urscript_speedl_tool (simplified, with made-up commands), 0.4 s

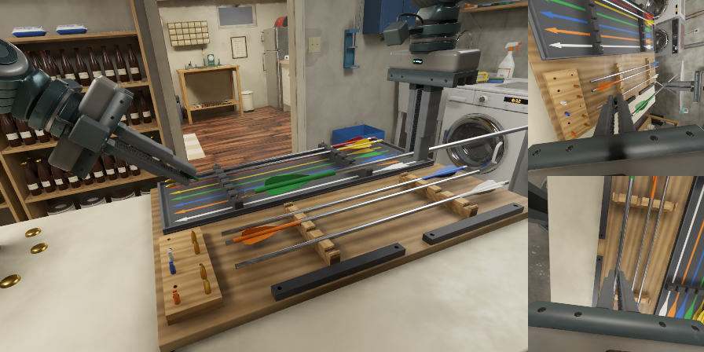R 257 199 494, 0 100 0, -35 1 94, 8. L -139 183 428, 70 66 26, 62 -75 23, 7. Base. Camera 373, -3 42 91, 100 7 0

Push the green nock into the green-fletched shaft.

right: speedl(in_tool([-0.047, 0.045, -0.146, 0.00, 0.00, 0.00]), a=5)
right: rq_move(255)
left: speedl(in_tool([-0.081, 0.165, -0.026, -1.18, 0.00, 0.00]), a=5)
left: rq_move(254)
set_base([0.000, 0.000, 0.000])
